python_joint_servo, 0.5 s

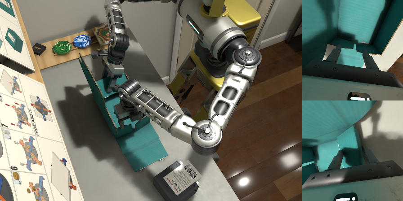R joints 71 42 -87 119 49 -74 80, 444 -100 69, 44 15 -89, 4 -99 -14, 61. L joints 81 37 -88 105 81 -87 -20, 428 126 87, 3 -1 -100, -100 -4 -3, 66. Torso joints 390. Base. Camera 604 644 1037, -25 -50 -83, -90 43 2
right.servo_j([1.242, 0.733, -1.525, 2.079, 0.854, -1.298, 1.402])
right.gripper.move(0.061)
left.servo_j([1.418, 0.652, -1.545, 1.832, 1.412, -1.518, -0.348])
left.gripper.move(0.066)
torso.move(0.390)
base.move(0.000, 0.000, 0.000)

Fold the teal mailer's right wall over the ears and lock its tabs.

right.servo_j([1.246, 0.703, -1.548, 2.056, 0.837, -1.346, 1.398])
right.gripper.move(0.059)
left.servo_j([1.394, 0.644, -1.563, 1.807, 1.408, -1.505, -0.362])
left.gripper.move(0.068)
torso.move(0.389)
